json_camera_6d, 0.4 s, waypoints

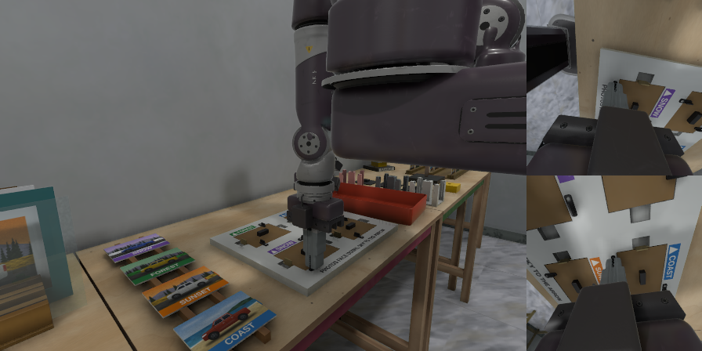R 135 113 750, 4 98 20, -69 -12 71, 3. L 98 160 529, 4 98 19, -68 -11 72, 2. Base. Camera 300, -3 -98 -20
{"right": {"position": [0.135, 0.113, 0.750], "rotation": [-0.720, 0.164, -0.674, -0.693, -0.121, 0.711], "gripper": 0.003}, "left": {"position": [0.098, 0.160, 0.529], "rotation": [-0.732, 0.155, -0.663, -0.680, -0.115, 0.724], "gripper": 0.002}, "base": [0.000, 0.000, 0.000]}

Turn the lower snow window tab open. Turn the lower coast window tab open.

{"right": {"position": [0.135, 0.114, 0.750], "rotation": [-0.721, 0.160, -0.674, -0.692, -0.121, 0.712], "gripper": 0.000}, "left": {"position": [0.098, 0.160, 0.531], "rotation": [-0.734, 0.152, -0.662, -0.679, -0.120, 0.725], "gripper": 0.000}, "base": [0.000, 0.000, 0.000]}
